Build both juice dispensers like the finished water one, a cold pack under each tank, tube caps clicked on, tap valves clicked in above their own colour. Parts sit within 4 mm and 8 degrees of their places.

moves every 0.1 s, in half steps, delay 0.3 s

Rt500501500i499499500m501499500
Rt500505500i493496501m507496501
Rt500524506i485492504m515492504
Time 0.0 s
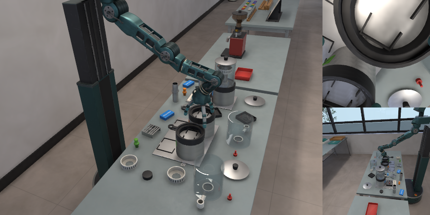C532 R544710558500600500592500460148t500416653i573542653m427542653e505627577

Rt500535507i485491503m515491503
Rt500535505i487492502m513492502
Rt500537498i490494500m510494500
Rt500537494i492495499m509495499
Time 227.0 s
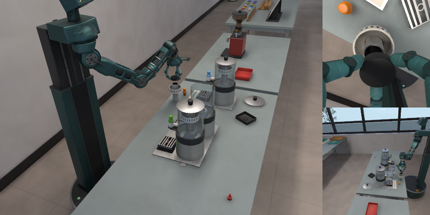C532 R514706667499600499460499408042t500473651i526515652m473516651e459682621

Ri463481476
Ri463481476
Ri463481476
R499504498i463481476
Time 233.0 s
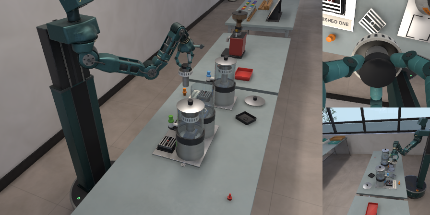C532 R532666631500600502429501429042t500474651i526515651m473516651e479660606

R528426418502522499500
R525428416502522499500
R525432411500522500500
R525438409500522500500
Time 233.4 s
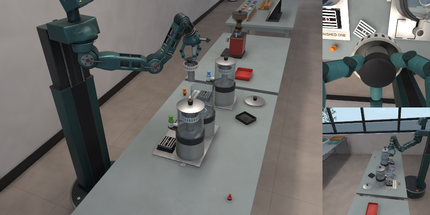C532 R538650615500600504419502441042t500474651i526515651m473516651e485647597

R527452403500522500500
R529468398498522501500
R530490395494520501500
R529512398493516499500
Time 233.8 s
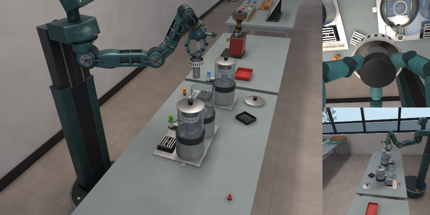C532 R543638596501600504411502455042t500474651i526515651m473516651e488634585

R520550429496512500500
R510586466
R504608494
R501610502497500499500
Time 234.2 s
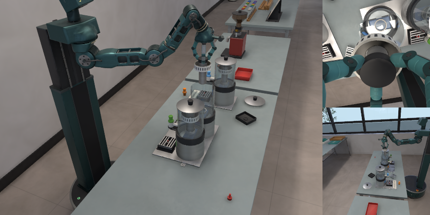C532 R549641576500600501406500466042t500474651i526515651m473516651e487631575

R499602503
R498590501
R497570499t500528486
R497552499
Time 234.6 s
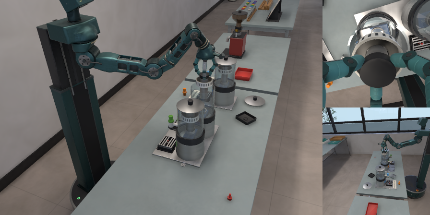C532 R549663576500600500406500466042t500474651i526515651m473516651e485650575

R500530500
hold
hold
hold
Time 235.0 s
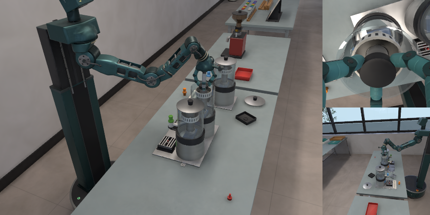C532 R549675575500600500406500466042t500473651i526515651m473516651e482659575

R498498501
hold
R496502502
R495504503
R493506504
R492508502
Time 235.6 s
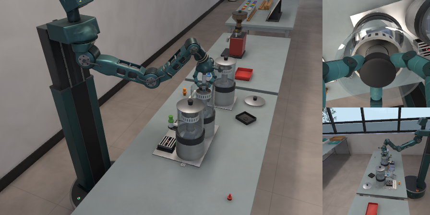C532 R549675576500600500406500466042t500473651i526515651m473516651e482660576

R494510501503500501500
R496510502
R498508501
R498510501
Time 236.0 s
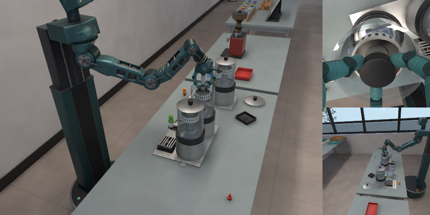C532 R548677576500600500406500466042t500473651i526515651m473516651e481662576

R498512501
R498512501
R498510501
hold
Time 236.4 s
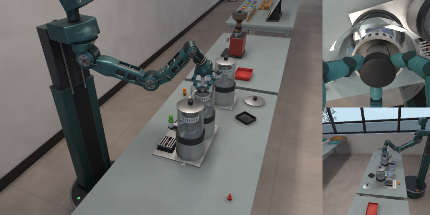C532 R548679576500600501406500466042t500473651i526515651m473516651e480664576

hold
Rt500523490i470483483m531482483
Rt500509497i487493496m513493496
R500498500t500499500i500500501m500500501
R500494500i501500500m499500500
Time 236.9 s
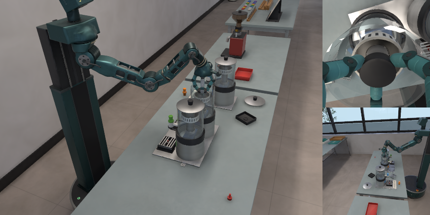C532 R547681576500600501406500466043t500473651i526515652m473516652e480665576

R500476500t500499499i501501499m499501499
R500456500t500499499i501501499m499501499
R500446500t500497499i502501499m498501499
R498450501t500495500i502501500m498501500
R500458500t500495502i502501501m499501501
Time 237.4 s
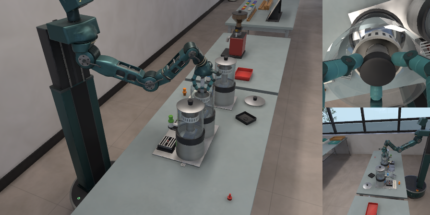C532 R548678576500600501406500466048t500471651i529517652m471517652e481661576

R500468500
R500482500t500498501i501501501
Rt500499500
Rt500499500
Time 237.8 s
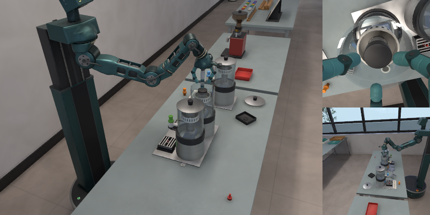C532 R548667576500600501406500466055t500465652i531518652m469518652e483655575

hold
Rm499500500
hold
hold
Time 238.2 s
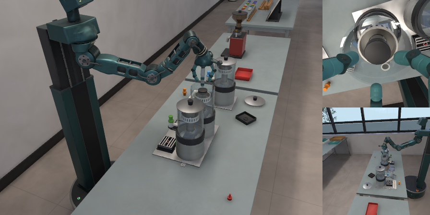C532 R547667576500600501406500466056t500464652i532518653m469518652e484655575

hold
hold
hold
hold
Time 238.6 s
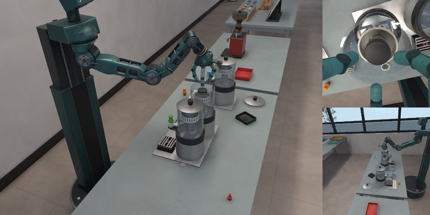C532 R547667576500600501406500466056t500464652i532518653m468518652e484655575

hold
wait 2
R507494478500502500500t500505500i495497500m505497500
R514486457500508500500t500510500i491495500m509495500
R522480433500512500500t500509498i489493497m511494497
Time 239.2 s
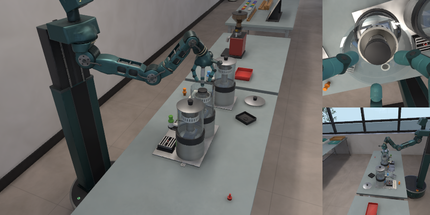C532 R547667576500600501406500466056t500464652i532518653m468518652e484655575

R526482419500516500500t500501500i499499500m501499500
R530488409500518500500t500502501i499499501m502499501
R529500407500520500500t500512496i486492494m514492494
R526518418499518498500t500501500i499499500m501500500
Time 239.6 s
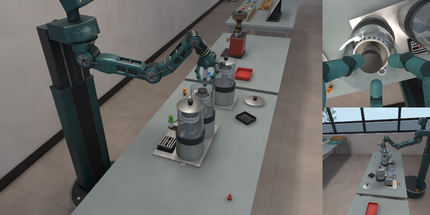C532 R552664565499600501404500474036t500473651i522513651m477513651e484647569

R521532431497518499500t500498501m498501501
R516536447497514499500
R512532462499510498500
R505522479
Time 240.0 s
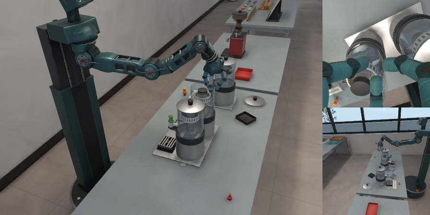C532 R557666547499600501401499487030t500475652i520511651m480511651e484640561

R501508493499502498500
R500500500
hold
B501500499
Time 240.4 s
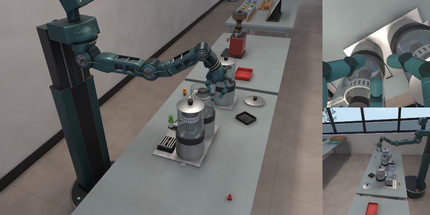C532 R558671542500600500400500491035t500474652i522513652m478513652e483640559

B507500495
B520500486
B534499477
B547499473
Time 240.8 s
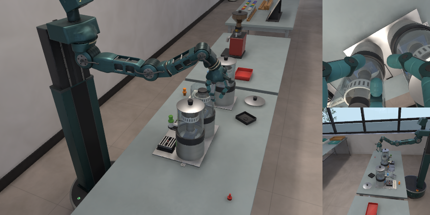C532 R558671541500600500400500492035t500474652i522513652m478513652e483640558

B557499467
R504504496 B563499462
B565499457
R496498497 B563499457
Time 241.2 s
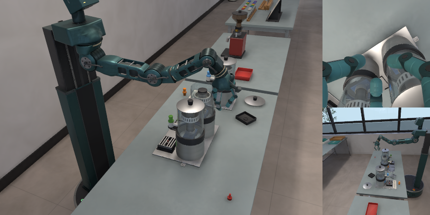C532 R565671513500600500400500502035t500474652i522513652m478513652e493640537

B558499459
B549500464
B537500473
R497496508 B523501482
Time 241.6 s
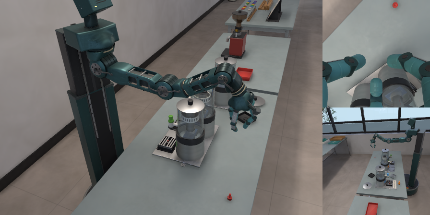C532 R573671473500600500401500514035t500474652i522513652m478513652e503640507

R497494513
hold
hold
R498498501
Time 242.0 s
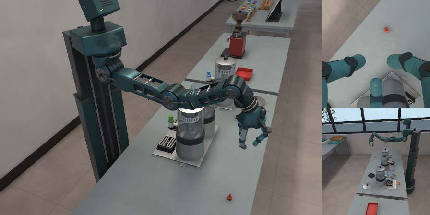C532 R575671456500600501402500519035t500474652i522513652m478513652e507640494

hold
hold
hold
hold
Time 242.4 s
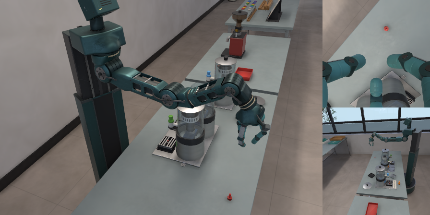C532 R574671457500600500402500520035t500474652i522513652m478513652e507640494

hold
hold
R499506498 B500500500
R496526497500502500500
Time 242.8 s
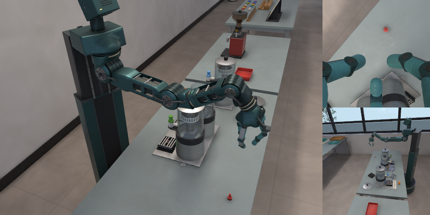C532 R574671457500600500402500520035t500474652i522513652m478513652e507640494

R492552497500506500500
R487580497501510502500
R485596497501510502500
R484606495500512500500
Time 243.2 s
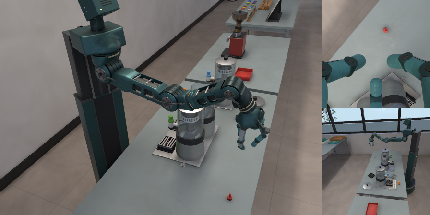C532 R573676456500600500402500522035t500474652i522513652m478513652e506645494

R482608496500512500500
R480608497500512500500
R479608497500512500500
R479606497499512498500
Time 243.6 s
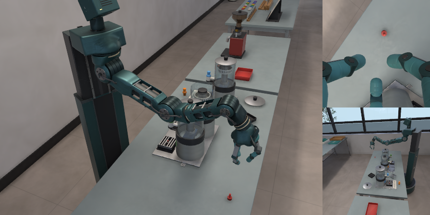C532 R570700456499600501405499530035t500474652i522513652m478513652e502660496

R479604499500510500500
R481596498498508501500
R487584500498508501500
R491566500
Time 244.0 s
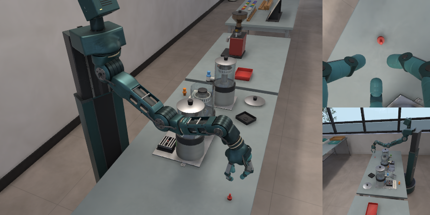C532 R566719455500600501407500537035t500474652i522513652m478513652e496673499

R498548501499502498500
R498526501
hold
hold
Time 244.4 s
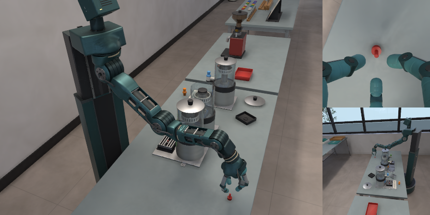C532 R564733455500600500409500540035t500474652i522513652m478513652e494677500

hold
R502510499t500503500i498499500m502499500
R501522497t500505500i496498500m503498500
R499528498t500505500m504498500
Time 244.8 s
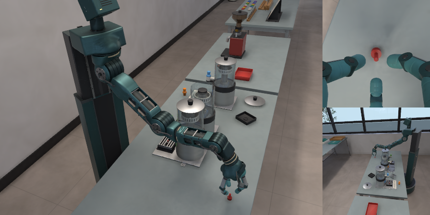C532 R564734455500600500409500540035t500474652i522513652m478513652e494678501

R500526500t500505500i496498500m504498500
R500524500t500505500i496498500m504498500
R500520500t500505500i496498500m504498500
R500518500t500505500i496498500m504498500
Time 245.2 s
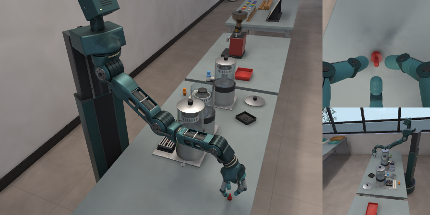C532 R564739455500600500409500540025t500480652i519511652m482510652e494678500

R500514500t500505500i496498500m504498500
Rt500505500i496498500m504498500
R500502500t500505500i496498500m504498500
Rt500505500i496498500m504498500
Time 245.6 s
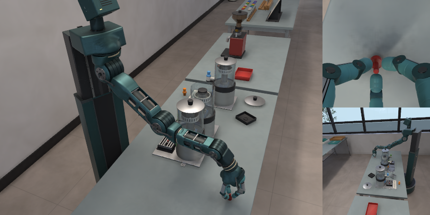C532 R564743455500600500408500540013t500487652i514508652m487508652e494677500

Rt500505500i496498500m504498500
Rt500500499i496497500m501500500
Rt500503498i496498498m504498498
Rt500507496i492495494m509495494
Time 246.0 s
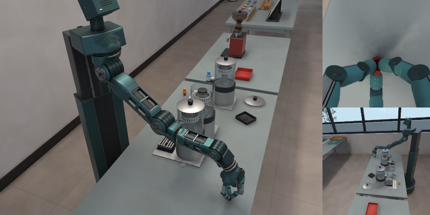C532 R564743455500600500408500540005t500492653i510506653m489506653e494677500

Rt500509496i491495494m511494494
R500496500
R497472499
R490448494
R457444477502498499500
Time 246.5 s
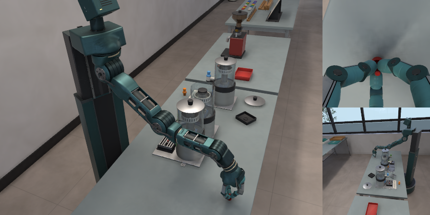C532 R564743455500600500408500540003t500493652i509505652m490506652e494677500

R423456458502494499500
R399470446503494501500
R395476443501494502500t500508496i489494494m512493493
R395480443501494502500t500509495i488493493m513492492
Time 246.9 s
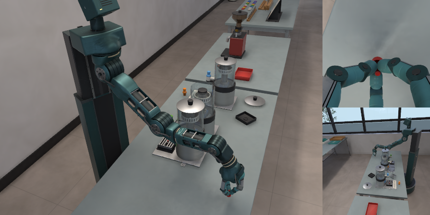C532 R558734452500600500408500540003t500493652i509505652m490506652e488682499

R397482447500494500500t500510494i487493492
R400484448500494500500
R406486451502494499500
R420488457t500509495
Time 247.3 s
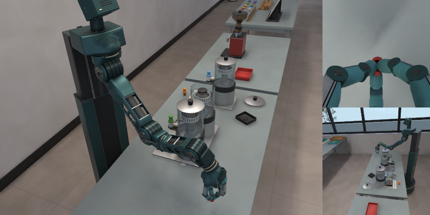C532 R537729441500600500406500535003t500493652i509505652m491505652e476688494

R440492470501496502500
R467496483
hold
hold
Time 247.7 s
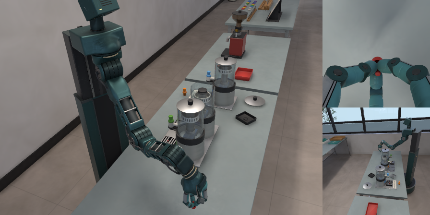C532 R519726431501600501405501532002t500493652i509505652m491505652e468690489

hold
hold
hold
B496500500
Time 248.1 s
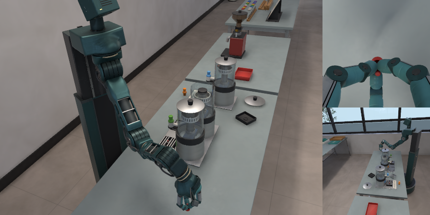C532 R517726430500600501405500531002t500493652i509505652m491505652e467689489

Rm514492491 B489500500
B479500500
B471500500
R496494504 B463500501
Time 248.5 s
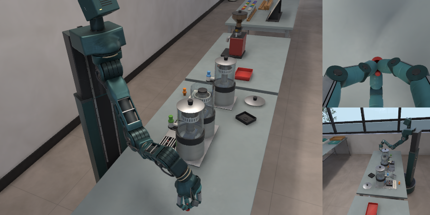C532 R516727431500600501405500531002t500493652i509505652m491505652e466689490

B456500501
B449500501
B443500500
B437500500
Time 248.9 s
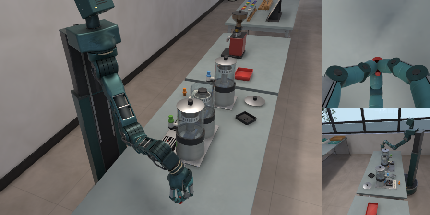C532 R507726443500600501405500531002t500493652i509505652m491505652e458689502

B433500500
B429500500
B427500500
B425500500
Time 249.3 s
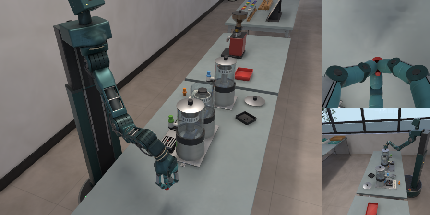C532 R492726463500600501405500531002t500493652i509505652m491505652e443689522

B425500500
B425500500
B427500500
B430500500
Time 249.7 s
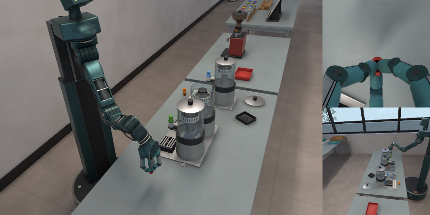C532 R474726488500600501405500531002t500493652i509505652m491505652e425689546

B433500500
B437500500
B442500499
B449500499
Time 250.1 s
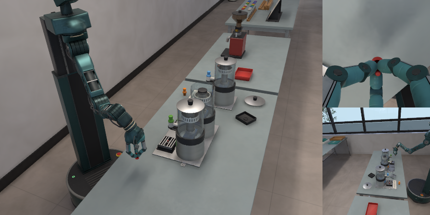C532 R457726511500600501405500531002t500493652i509505652m491505652e408689570

B456500500
B464500500
B471500500
B479500500
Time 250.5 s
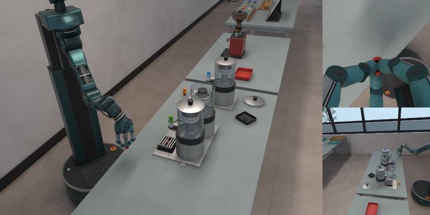C532 R444725529501600501405500531002t500493652i509505652m491505652e395689588

B488500500
B496500502
B500500508
B500500519
